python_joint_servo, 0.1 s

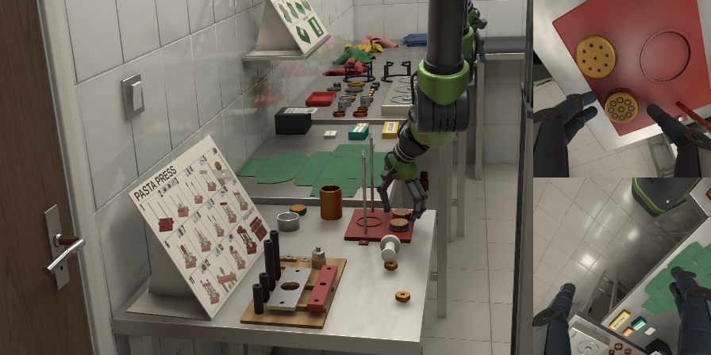R joints 85 11 115 -29 -96 -141, 65 -680 1109, 0 0 -100, 70 71 0, 126, tips 0 -75 146, 12 74 147, -12 74 147. L joints -81 11 63 -39 -54 -111, 208 -234 813, 0 0 -100, 87 -49 0, 68, tips 0 43 145, 12 -42 147, -12 -42 147. Torso joints 787. Base. Camera 37 1556 1522, 26 -91 -32, -96 -26 -7
right.servo_j([1.487, 0.184, 2.000, -0.512, -1.670, -2.464])
right.gripper.move(0.126)
right.move_thumb(0.000, -0.075, 0.146)
right.move_index(0.012, 0.074, 0.147)
right.move_middle(-0.012, 0.074, 0.147)
left.servo_j([-1.415, 0.184, 1.107, -0.679, -0.936, -1.929])
left.gripper.move(0.068)
left.move_thumb(0.000, 0.043, 0.145)
left.move_index(0.012, -0.042, 0.147)
left.move_middle(-0.012, -0.042, 0.147)
torso.move(0.787)
base.move(0.000, 0.000, 0.000)

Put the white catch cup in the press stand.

left.gripper.move(0.081)
left.move_thumb(0.000, 0.050, 0.145)
left.move_index(0.012, -0.049, 0.147)
left.move_middle(-0.012, -0.049, 0.147)
